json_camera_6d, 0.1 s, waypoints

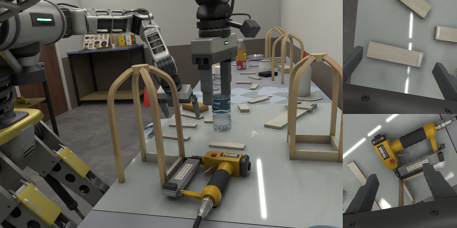R 98 -42 605, 9 94 32, -59 31 -75, 70. L 38 0 1031, 27 71 65, 91 3 -41, 110. Base. Camera 359, -9 -95 -29
{"right": {"position": [0.098, -0.042, 0.605], "rotation": [0.801, 0.118, -0.586, -0.591, 0.309, -0.745], "gripper": 0.070}, "left": {"position": [0.038, 0.000, 1.031], "rotation": [0.309, -0.700, 0.644, 0.913, 0.029, -0.407], "gripper": 0.110}, "base": [0.000, 0.000, 0.000]}

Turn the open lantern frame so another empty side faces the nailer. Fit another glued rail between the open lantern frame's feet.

{"right": {"position": [0.064, -0.085, 0.603], "rotation": [0.976, -0.029, -0.217, -0.198, 0.309, -0.930], "gripper": 0.070}, "left": {"position": [0.040, -0.002, 1.039], "rotation": [0.299, -0.735, 0.609, 0.913, 0.033, -0.407], "gripper": 0.110}, "base": [0.000, 0.000, 0.000]}
